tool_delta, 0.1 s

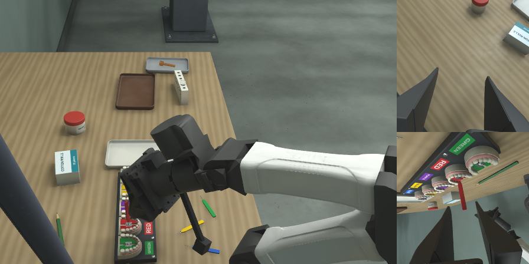R -74 618 590, -69 61 38, -49 -2 -87, 40. L -477 591 780, 42 74 53, 69 11 -71, 75. Camera 709, 3 59 80, 100 -6 0

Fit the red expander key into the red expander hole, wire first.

R492500476500499500500
